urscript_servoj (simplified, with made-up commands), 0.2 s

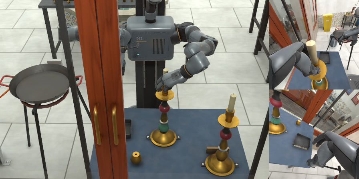R joints 73 89 -41 135 -100 96 -99, 412 -175 248, 0 0 -100, 95 -32 0, 60, tips 17 8 123, 27 85 125, 6 85 124, -13 40 67. L joints 95 40 -52 49 124 -94 -16, 634 53 354, -43 -20 -88, -41 91 0, 40, tips 17 -19 124, 26 -75 125, 6 -75 125, -13 -40 66. Torso joints 519. Base. Camera 1890 -46 1314, -79 -3 -61, -1 100 -3
right: servoj([1.2674, 1.5548, -0.7203, 2.3598, -1.7468, 1.6802, -1.7238])
right: rq_move(95)
right: set_thumb([0.017, 0.008, 0.123])
right: set_index([0.027, 0.085, 0.125])
right: set_middle([0.006, 0.085, 0.124])
right: set_ring([-0.013, 0.040, 0.067])
left: servoj([1.6635, 0.6924, -0.9076, 0.8520, 2.1700, -1.6331, -0.2801])
left: rq_move(149)
left: set_thumb([0.017, -0.019, 0.124])
left: set_index([0.026, -0.075, 0.125])
left: set_middle([0.006, -0.075, 0.125])
left: set_ring([-0.013, -0.040, 0.066])
set_torso([0.519])
set_base([0.000, 0.000, 0.0000])

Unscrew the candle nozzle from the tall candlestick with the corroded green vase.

right: servoj([1.2651, 1.5584, -0.7195, 2.3592, -1.7457, 1.6763, -1.7260])
right: rq_move(94)
left: servoj([1.6645, 0.6935, -0.9111, 0.8567, 2.1668, -1.6291, -0.2745])
left: set_middle([0.006, -0.075, 0.124])
set_base([0.000, 0.000, 0.0004])
